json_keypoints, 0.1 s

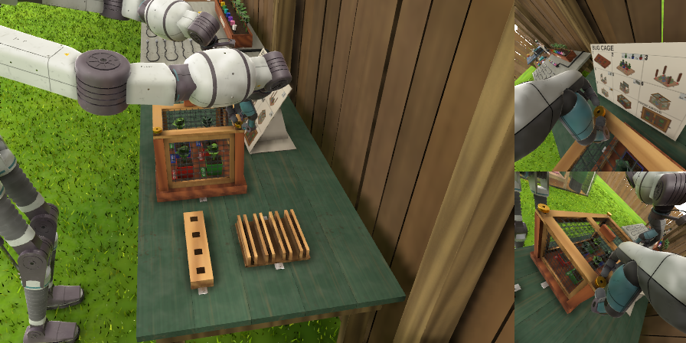R 793 -176 251, 1 3 -100, -45 89 3, 16, tips 24 32 133, 26 83 135, 9 54 93. L 785 177 251, 1 -2 -100, -45 -89 1, 16, tips 24 -33 134, 26 -83 135, 9 -54 93. Base. Camera 576 -1374 939, 18 80 -58, 98 -20 3
{"right": {"points": [791.8, -180.0, 370.6, 800.7, -192.0, 250.1, 784.6, -159.8, 251.1], "thumb": [23.8, 32.2, 133.0], "index": [25.5, 83.1, 135.3], "middle": [8.8, 54.1, 93.0]}, "left": {"points": [784.4, 179.3, 370.7, 777.1, 161.0, 251.0, 793.4, 192.8, 250.5], "thumb": [24.5, -32.6, 133.6], "index": [25.6, -83.3, 135.3], "middle": [8.6, -54.2, 92.5]}, "base": [0.0, 0.0, 0.000]}

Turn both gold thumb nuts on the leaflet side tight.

{"right": {"points": [791.3, -178.3, 370.6, 799.2, -188.0, 250.3, 783.1, -163.3, 250.9], "thumb": [23.8, 36.6, 132.9], "index": [25.5, 78.1, 135.3], "middle": [8.8, 54.1, 93.1]}, "left": {"points": [783.2, 176.8, 368.8, 778.1, 162.3, 248.8, 788.6, 190.4, 248.7], "thumb": [24.5, -36.2, 133.6], "index": [26.6, -78.3, 135.3], "middle": [8.6, -54.3, 92.2]}}
